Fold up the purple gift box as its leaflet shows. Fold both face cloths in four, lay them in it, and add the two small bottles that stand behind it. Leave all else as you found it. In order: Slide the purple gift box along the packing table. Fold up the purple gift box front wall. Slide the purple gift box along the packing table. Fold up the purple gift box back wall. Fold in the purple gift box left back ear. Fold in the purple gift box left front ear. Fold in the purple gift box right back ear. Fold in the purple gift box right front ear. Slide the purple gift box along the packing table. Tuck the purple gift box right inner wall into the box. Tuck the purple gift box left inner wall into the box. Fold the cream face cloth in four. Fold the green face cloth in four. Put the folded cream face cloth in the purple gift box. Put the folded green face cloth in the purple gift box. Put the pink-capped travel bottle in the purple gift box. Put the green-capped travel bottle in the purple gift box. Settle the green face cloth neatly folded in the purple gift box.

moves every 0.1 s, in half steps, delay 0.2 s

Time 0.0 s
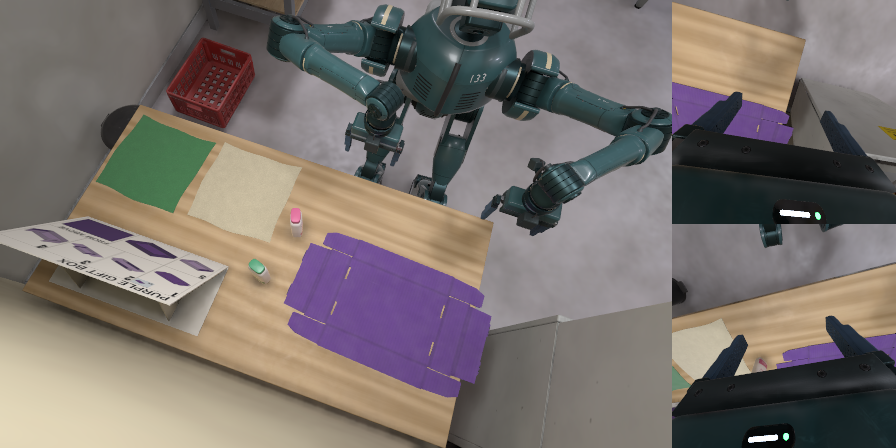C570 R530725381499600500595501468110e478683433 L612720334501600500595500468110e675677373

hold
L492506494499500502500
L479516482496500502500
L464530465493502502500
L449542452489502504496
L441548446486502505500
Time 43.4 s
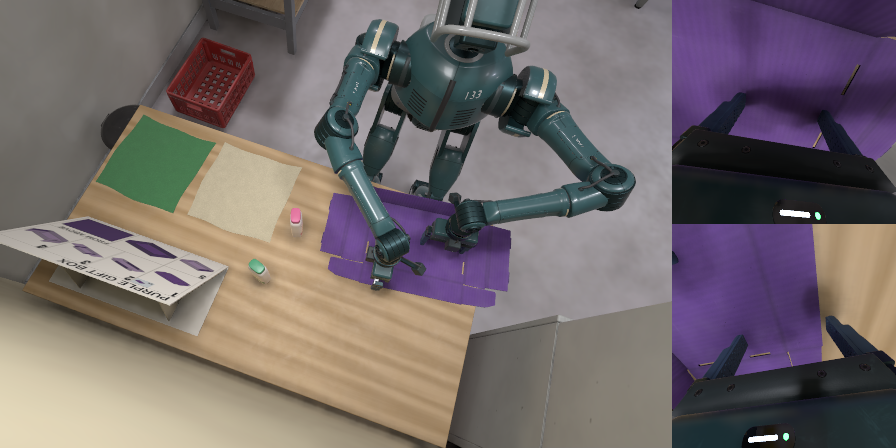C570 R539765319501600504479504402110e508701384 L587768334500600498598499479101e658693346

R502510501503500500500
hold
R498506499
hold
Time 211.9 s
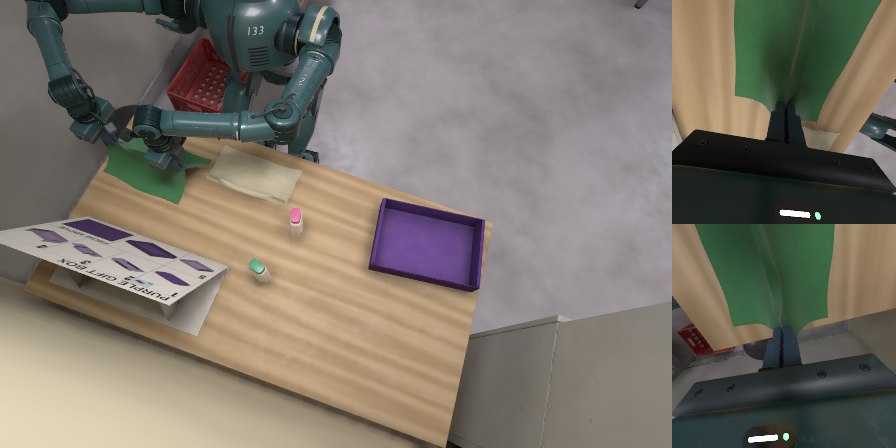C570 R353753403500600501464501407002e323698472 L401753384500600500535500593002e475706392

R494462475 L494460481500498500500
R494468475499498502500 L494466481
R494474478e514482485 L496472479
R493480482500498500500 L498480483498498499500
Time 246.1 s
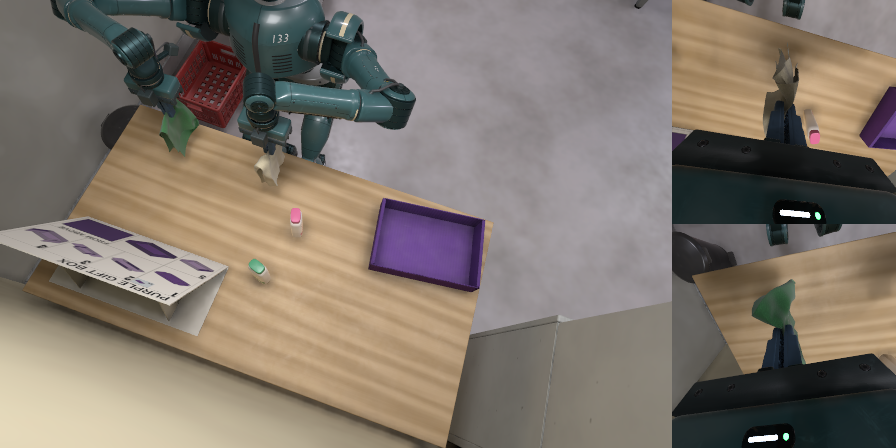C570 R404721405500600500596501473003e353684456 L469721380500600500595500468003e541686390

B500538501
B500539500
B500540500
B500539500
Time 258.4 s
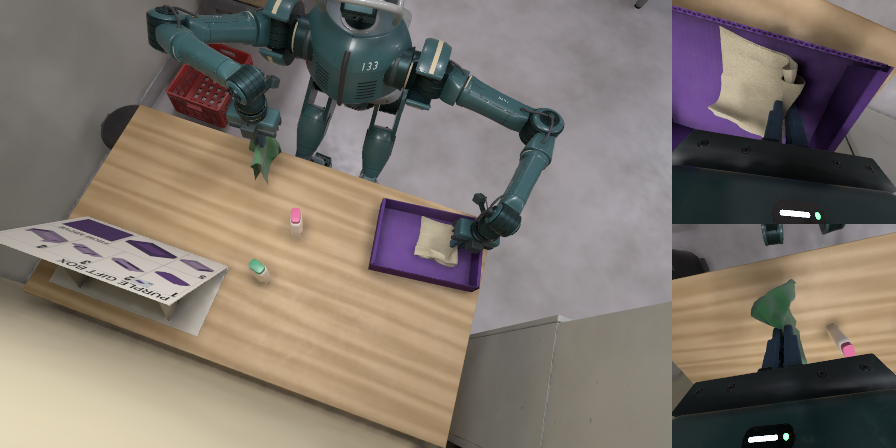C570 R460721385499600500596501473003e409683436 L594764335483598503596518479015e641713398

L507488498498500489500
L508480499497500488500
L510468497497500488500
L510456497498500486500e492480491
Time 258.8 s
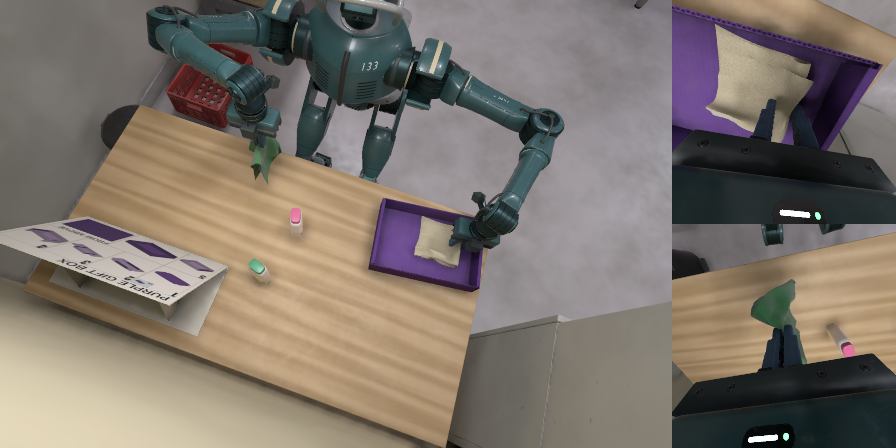C570 R460721385499600500596501473003e409683436 L595762334489599502597511479023e640713397

L508448499498500486500
L504448501497500490500
L502468501499500494500
hold
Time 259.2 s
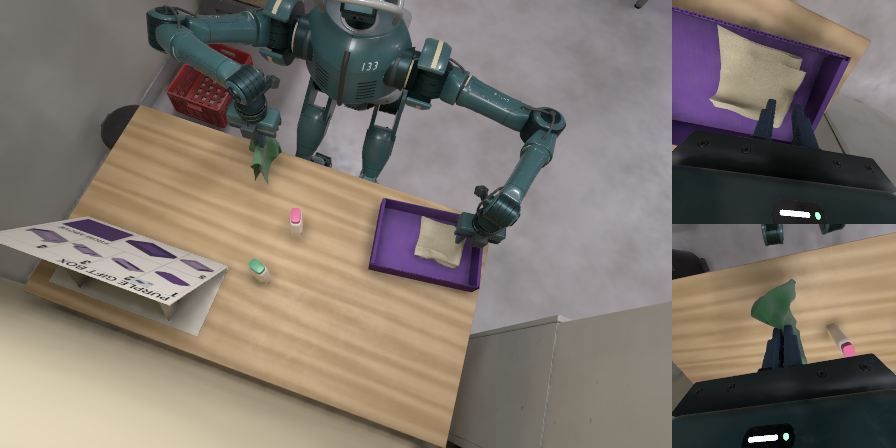C570 R460721385499600500596501473003e409684436 L597753334499600500598502479023e639710396

hold
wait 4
L500502500
hold
hold
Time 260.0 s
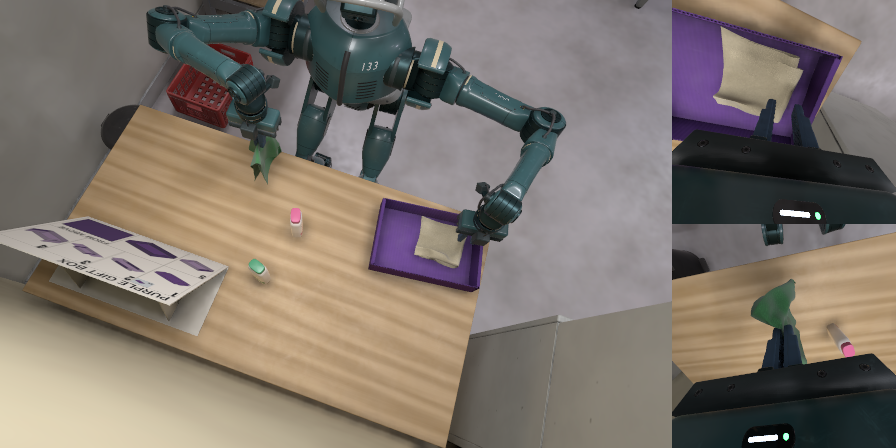C570 R460721385499600500596501473003e409684436 L597750334500600500598500479023e639709395

hold
L501480506500500500509
L500458513500500500527
L498436526500498500500
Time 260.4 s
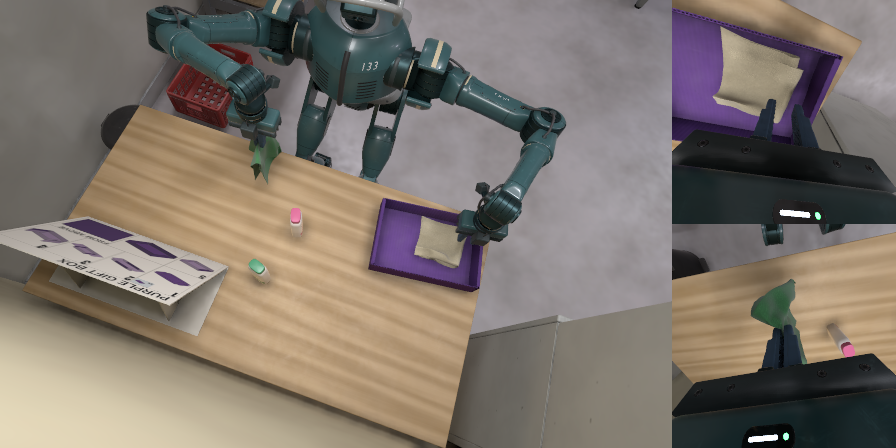C570 R460721385499600500596501473003e409684436 L597750334500600500598500479023e639709395

L496426542500494500530
L493434562500490500500
L491452576500488500522
L493468570500488500500
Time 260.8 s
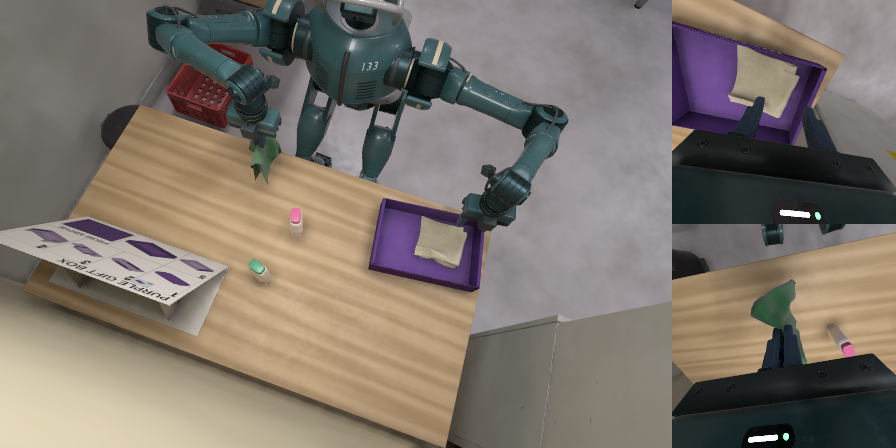C570 R460721385499600501596501473003e409684436 L597736341500600500598500482057e639707397

L494478558502490501500e512502521
L496484549502490501505e510492523
L496488542502492501500e509488522
L496490532502494501500e507488518
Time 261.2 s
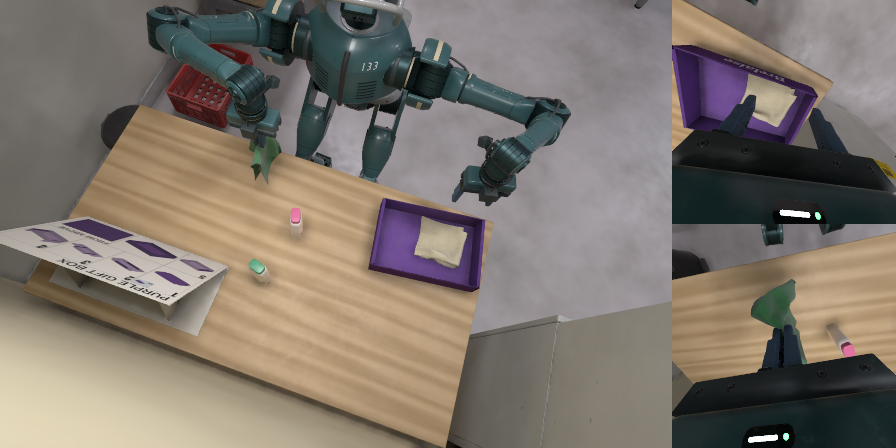C570 R460721385499600501596501473003e409684436 L595729356500600499600500491080e643708403

L497496518
hold
L500500500501500498500
hold
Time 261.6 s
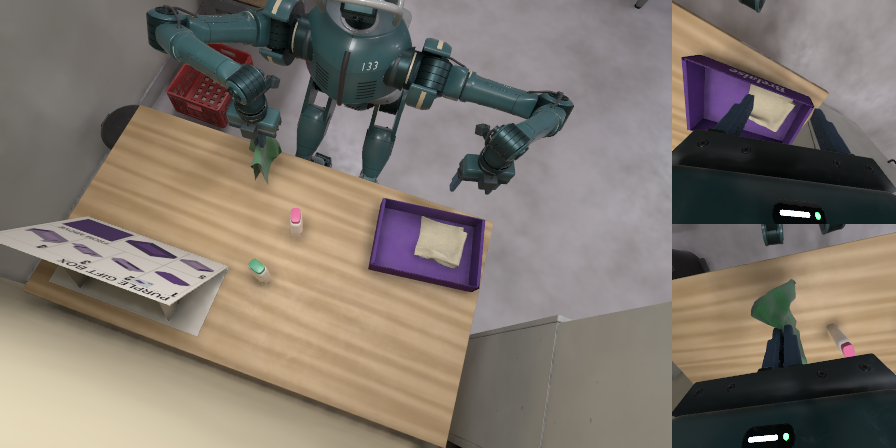C570 R460721385499600500596501473003e409684436 L594728360499600500600501494080e644706406

hold
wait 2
B500501500
B500505500
B500510500
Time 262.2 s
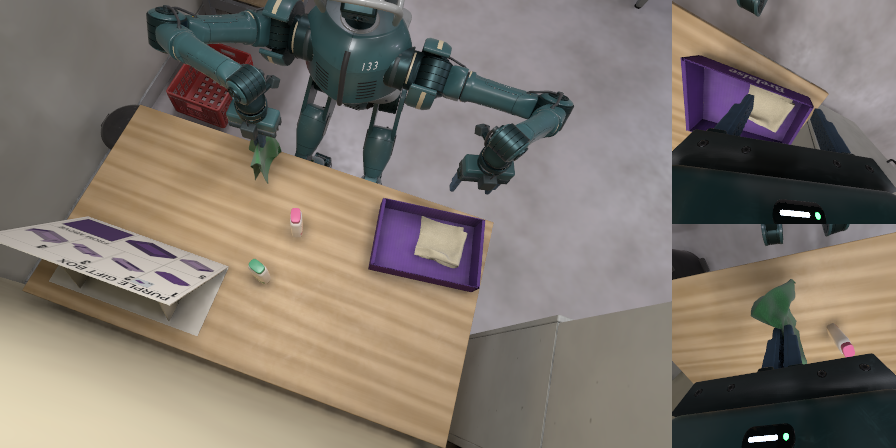C570 R460721385499600500596501473003e409683436 L594728360500600500600500494080e644706405

B501515501
B501520501
B501524501
B501528501
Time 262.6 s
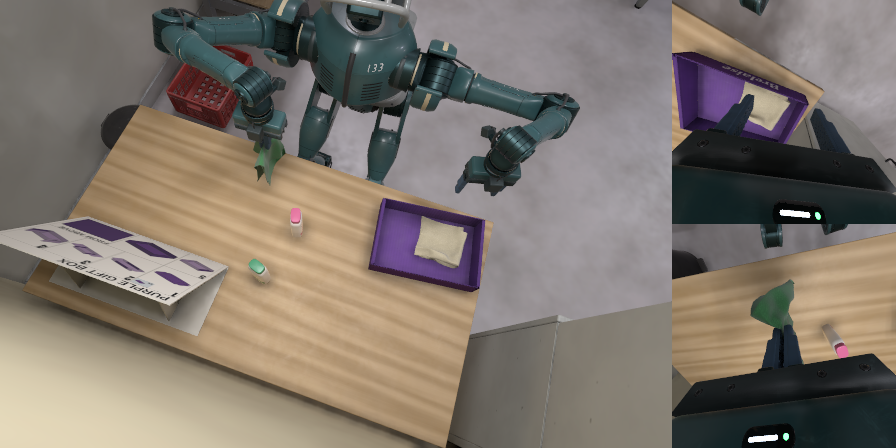C570 R465721383500600500596501473003e413684435 L599728359500600500600500494080e648706404

B501531501
B501534501
B501536501
B501537501
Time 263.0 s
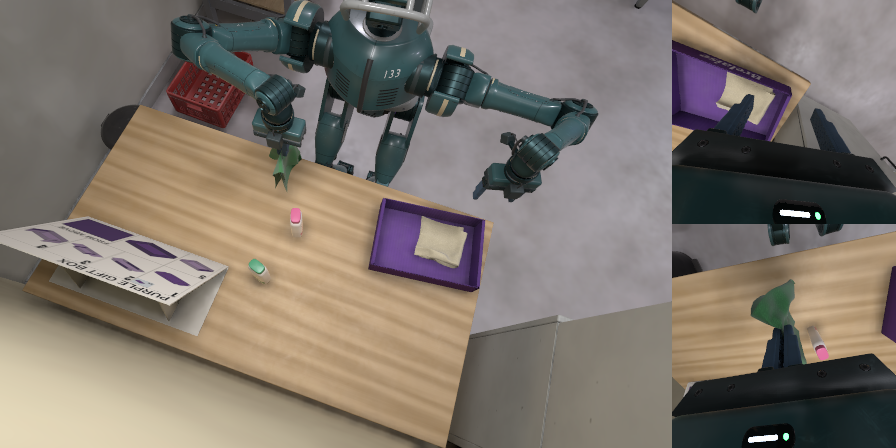C570 R477721379499600500596501473003e424684430 L611728355500600500600500494080e659706400

B501538501
B501538501
B501537502
L500500500 B501536502
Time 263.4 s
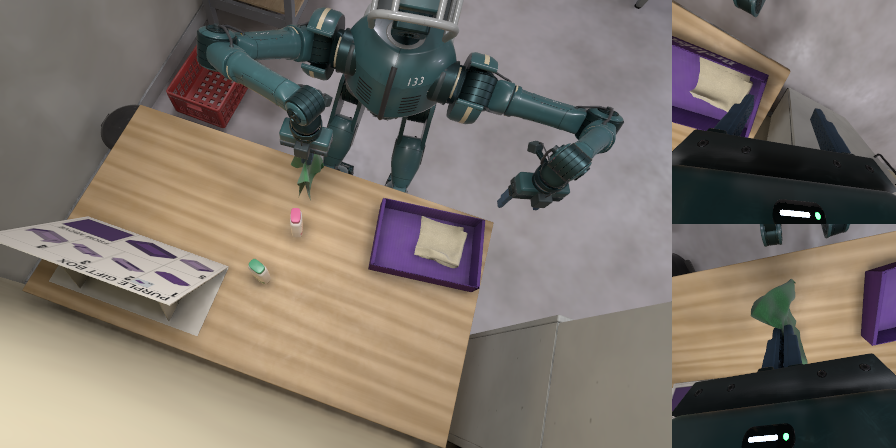C570 R492721373499600500596501474003e438684424 L626728349500600500600500494080e674706395

B501535501
B501533501
B501530501
B501526501
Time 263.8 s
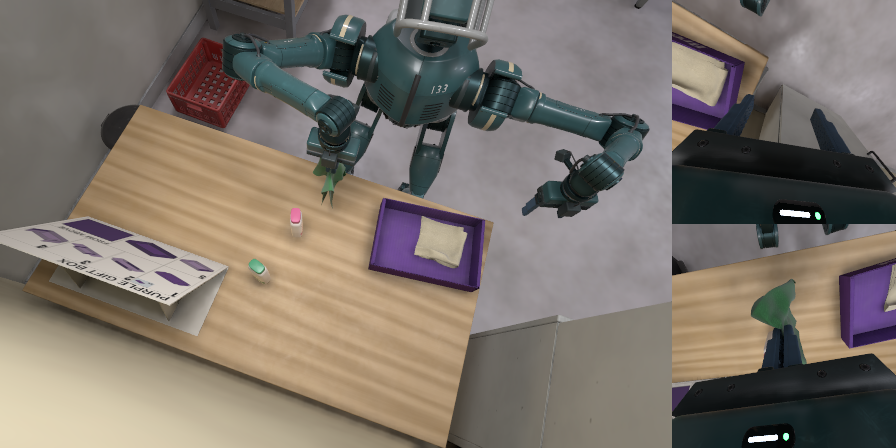C570 R507721368499600500597501474003e453683419 L641728344500600500600500495080e689706391

B501522501
B501518501
B500513500
B500508500
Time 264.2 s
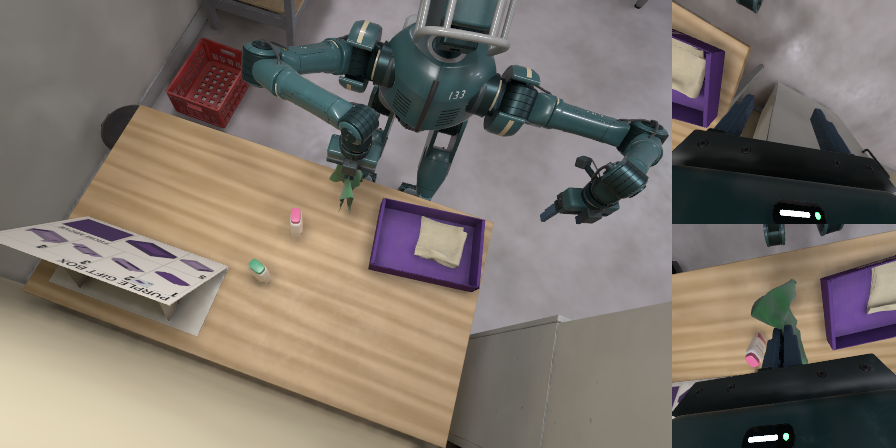C570 R517721364499600500597501474003e464683414 L651728341500600500600500495080e699706387

B500504500
hold
hold
hold
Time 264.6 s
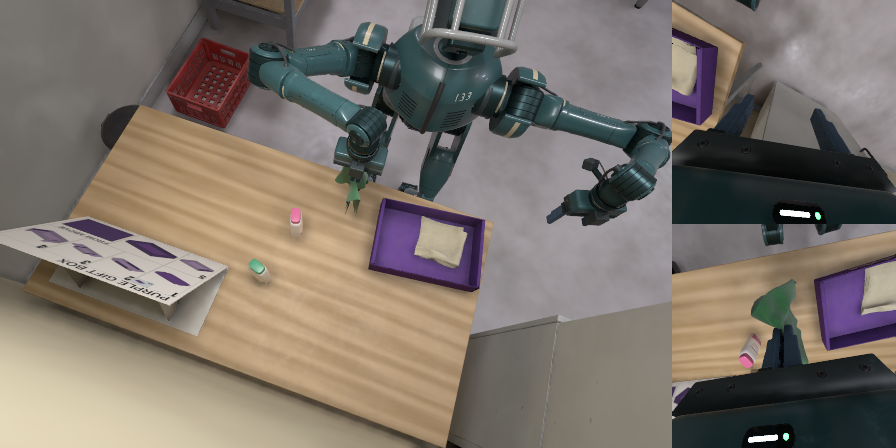C570 R520721363499600500597501474003e468683413 L654728340500600500600500495080e703706386

hold
hold
hold
hold
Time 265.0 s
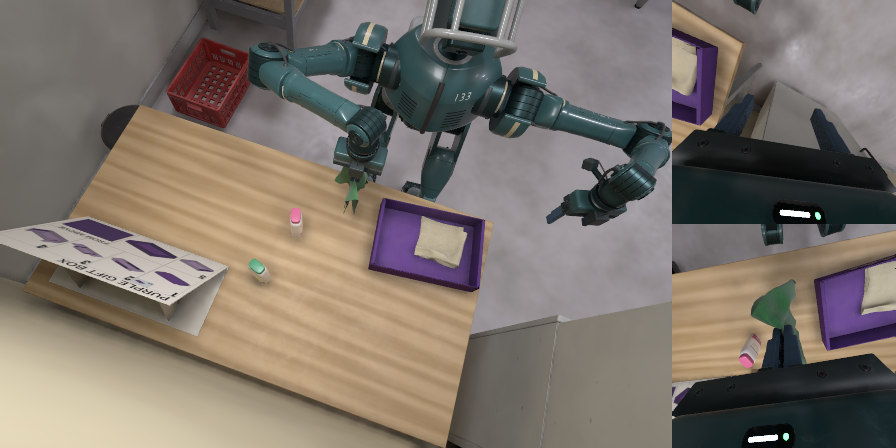C570 R520721363499600500597501474003e468683413 L654728340500600500600500495080e703706386

R502494497500508500500
R504488495500518500500
R504482491500528500500
R507478488500534500500
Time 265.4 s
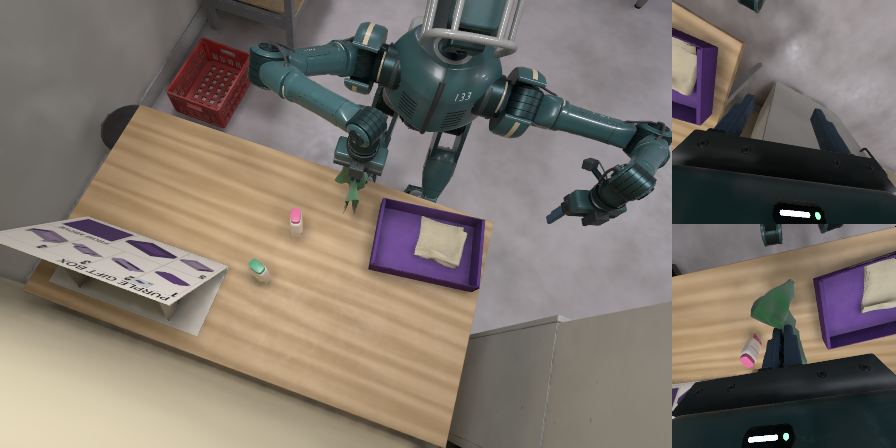C570 R520720362499600500596501471003e468683413 L654728340500600500600500495080e703706386

R510476487498538499500
R511478488498538499500
R515482486500540500500
R521488486500540500500
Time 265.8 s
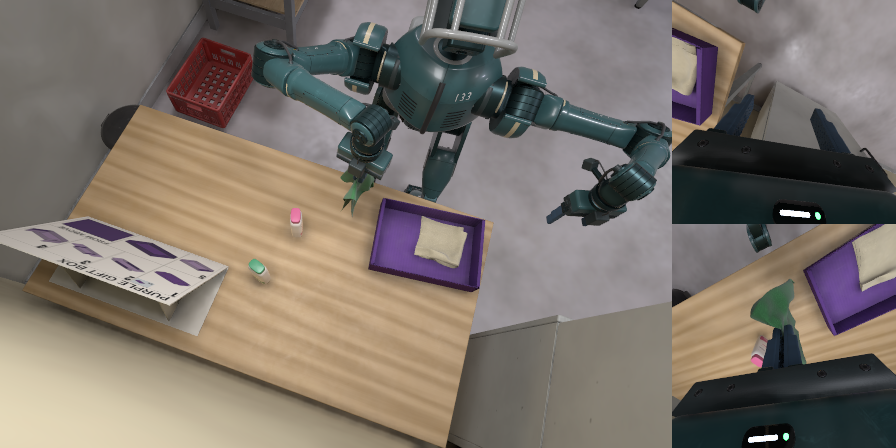C570 R522715360500600500585500447003e471680412 L654728340500600500600500495080e703706386

R528494486500538500500e524480491
R531498486500538500500e526480489
R534500485500540500500e527484488
R532500484498540499500e525486486
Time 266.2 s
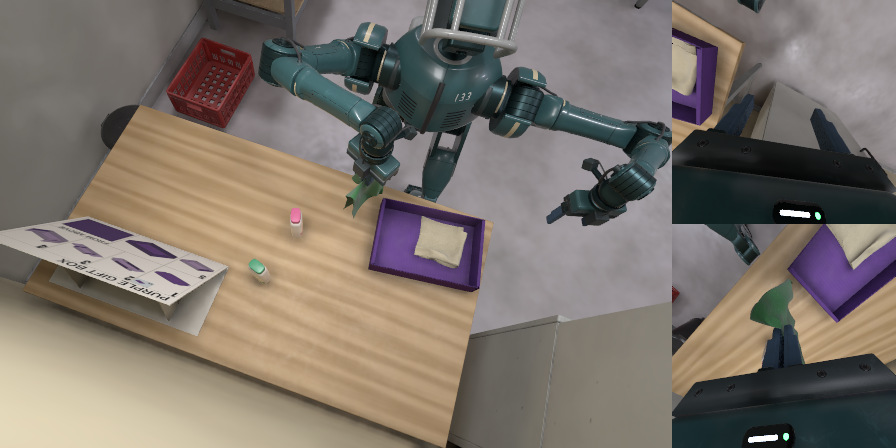C570 R526713357500600500567500425003e476677410 L654728340500600500600500495080e703706386

R532500484498538499500e527486488
R531498486500538500500
R532500487500540500500
R532500487500540500500
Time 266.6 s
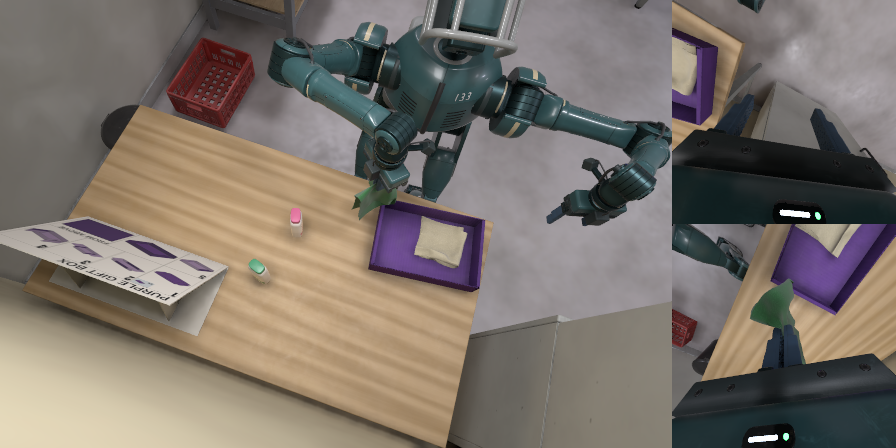C570 R533713354500600500543500410003e481673407 L654728340500600500600500495080e703706386

R532500487500538500500
R532500484501538498500
R532500484501540498500
R532498484500540500500
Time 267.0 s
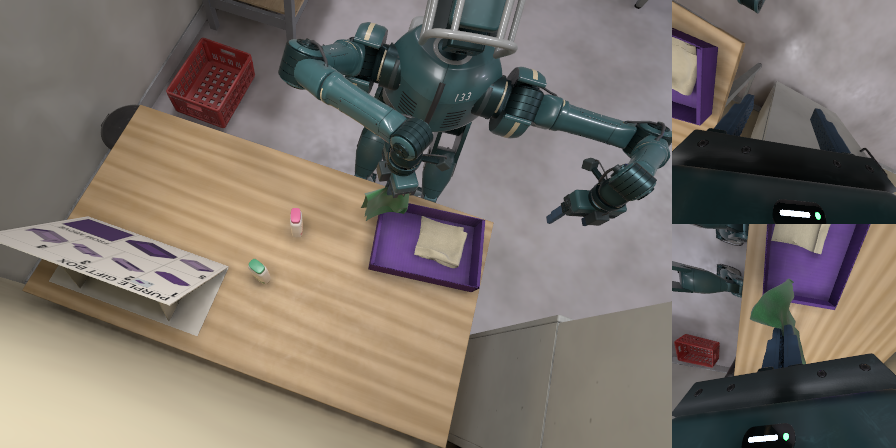C570 R540713351500600500515500401003e488671404 L654728340500600500600500495080e703706386

R532498487499538502500
R534500488498538499500
R532502487498538499500
R532504487500540500500e536488492
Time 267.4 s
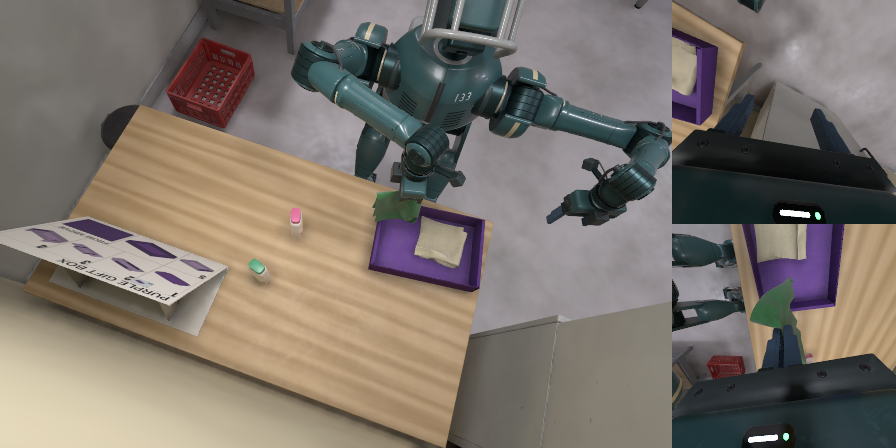C570 R548713347500600500483500402003e496668400 L654728340500600500600500495080e703706386

R534504488500540500500e538488493
R536504489500538500500e536490492
R536504489501538498500e536494492
R536504489501540498500
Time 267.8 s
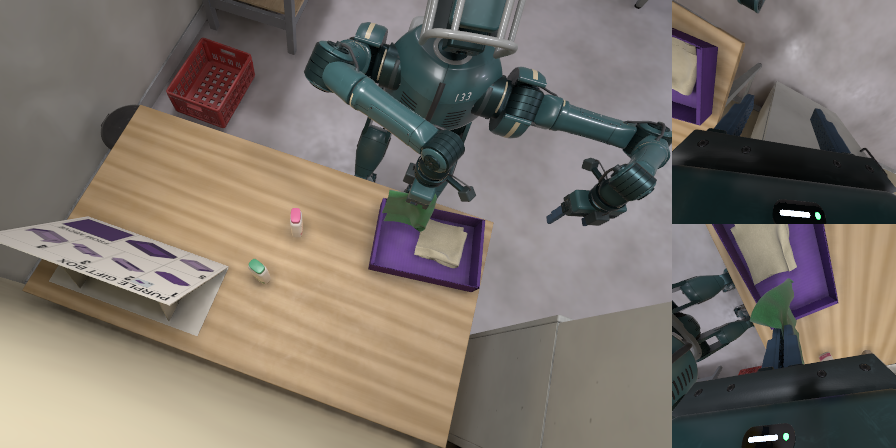C570 R554714345500600500458499409003e502667399 L654728340500600500600500495080e703706386

R533504490500540500500
R533504490500538500500
R536504489500538500500
R536504489500538500500
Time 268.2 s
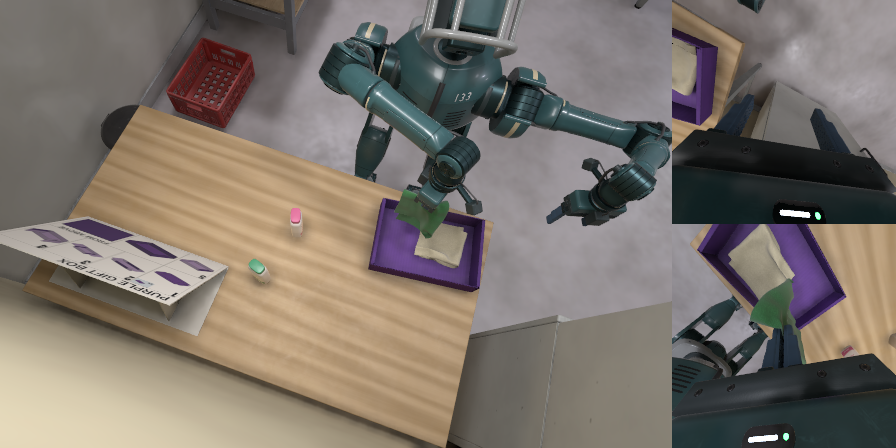C570 R562714343500600500434500425003e510666398 L654728340500600500600500495080e703706386

R534504488500540500500
R534504488498540499500
R534504488498538499500
R534504491500538500500
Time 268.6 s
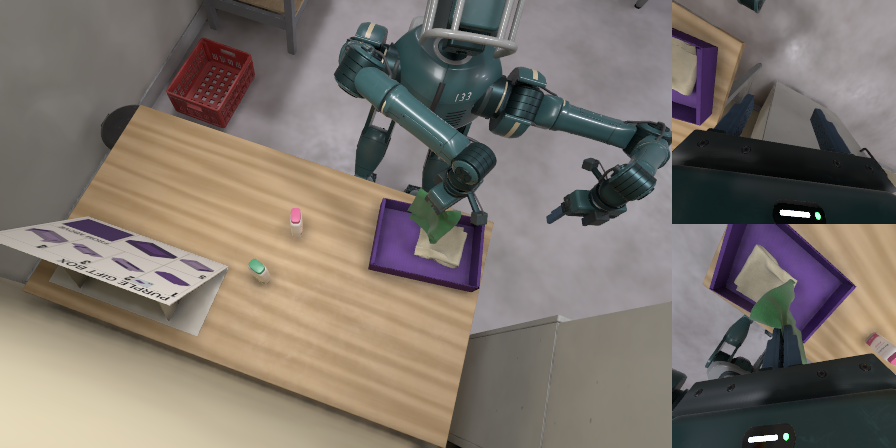C570 R570715340500600500413500450003e520666395 L654728340500600500600500495080e703706386

R536504489500538500500
R534506488500538500500
R533510490500540500500
R532516491500540500500
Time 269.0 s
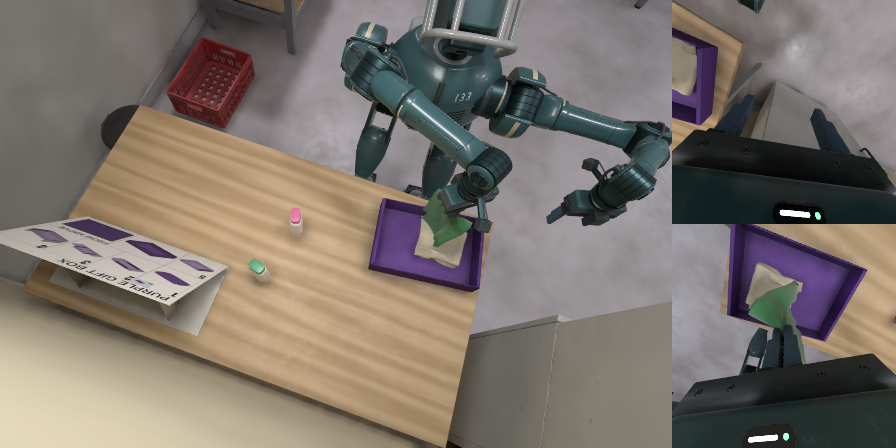C570 R576716338500600500404500472003e526667395 L654728340500600500600500495080e703706386

R529522492500538500500
R526528495501538498500
R521536496500534500500
R512540497500528500500
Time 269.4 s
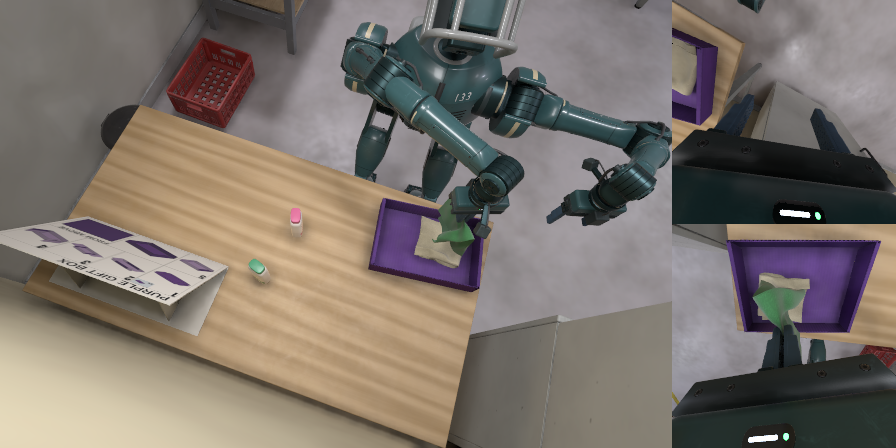C570 R584721336500600500400500505003e535670393 L654728340500600500600500495080e703706386

R506538499500520500500
R500528500500512500500
hold
R498504499
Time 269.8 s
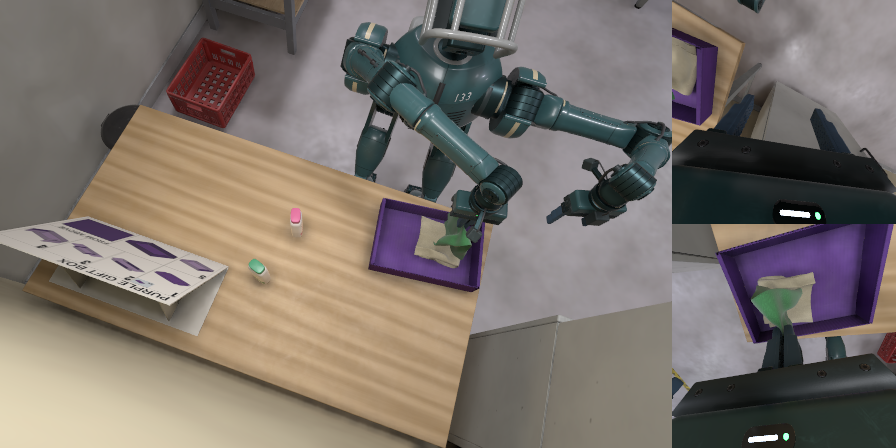C570 R585728336500600500402500519003e536671392 L654728340500600500600500495080e703706386

R500500500
hold
hold
hold
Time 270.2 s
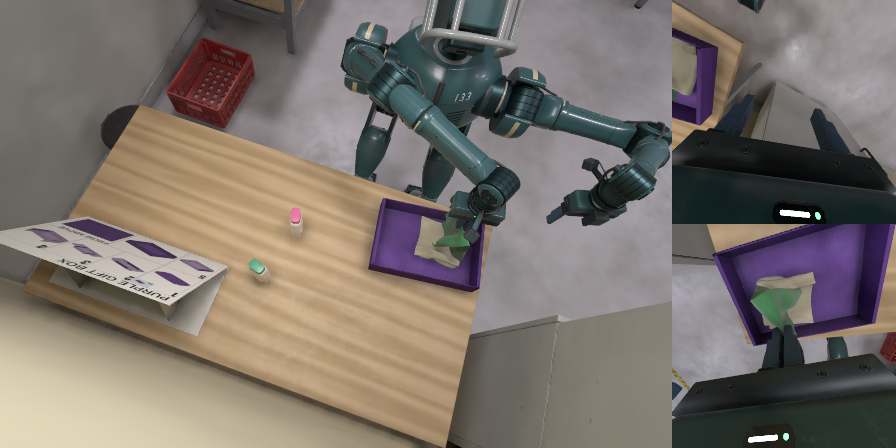C570 R585729336500600500402500520003e535672392 L654728340500600500600500495080e703706386

hold
R486518502499502494500
R471536506499502492500
R461542508498502489500
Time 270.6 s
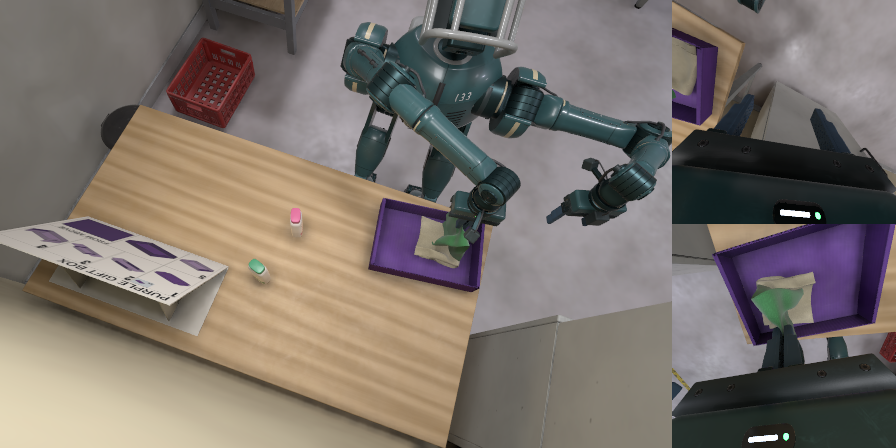C570 R584730336501600500402501521003e533671392 L654728340500600500600500495080e703706386

R463538510498500489500
R462536511498500489500
R459536512498500489500
R457536510497500488500
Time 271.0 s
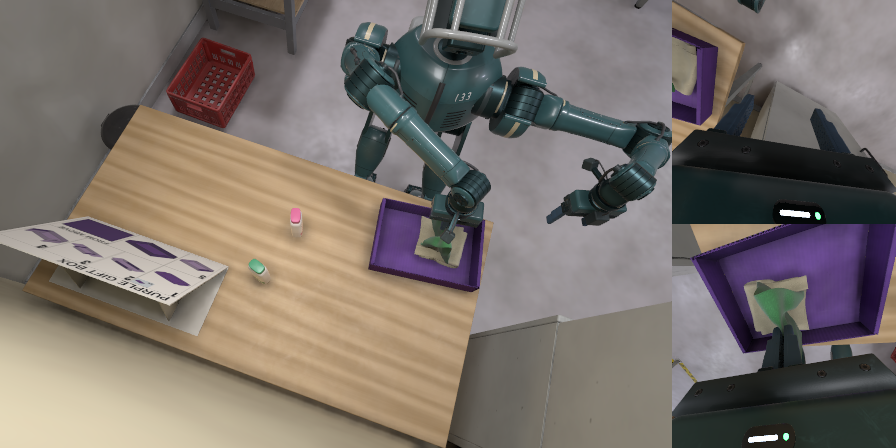C570 R576739338509600498403509521003e520670392 L654728340500600500600500495080e703706386

R458534509497500490500
R458536509497500490500
R461536508499500492500
R460538510499500492500
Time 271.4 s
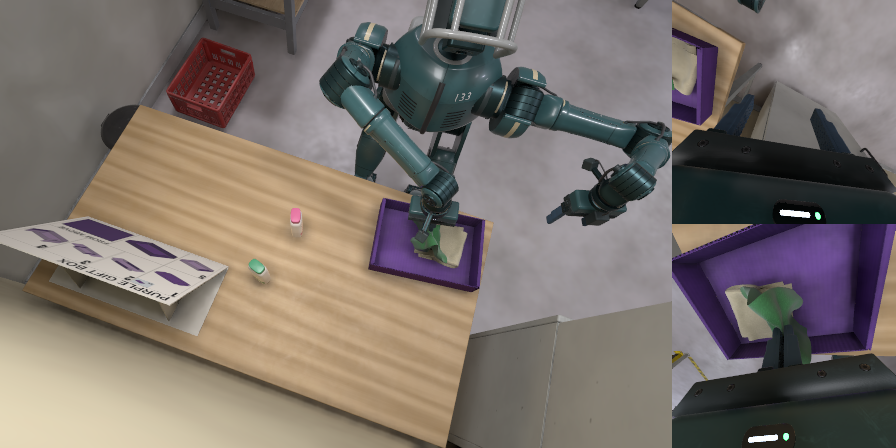C570 R569745340516599496403516521003e510671393 L654728340500600500600500495080e703706386

R461540508
R461542508
R460544507500502503500
R462542507501502506500
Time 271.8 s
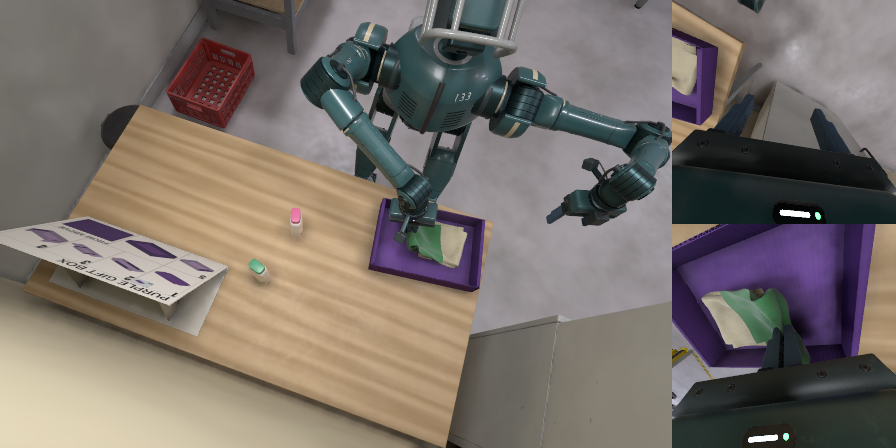C570 R560754342521598496404521520003e500673394 L654728340500600500600500495080e703706386

R464540508501500506500
R478526506
hold
hold
